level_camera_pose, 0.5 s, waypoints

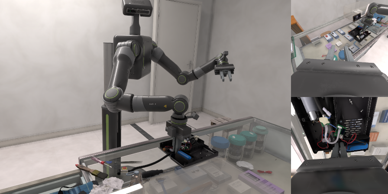R 150 447 790, 0 100 0, 54 0 -84, 5. L 486 196 1188, -9 48 -87, -98 11 16, 30. Camera 478, 1 26 96, 100 -4 0
R537612448500600500554500416005 L622549547491548413402511516030

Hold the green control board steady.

R536612446500600500555500416000
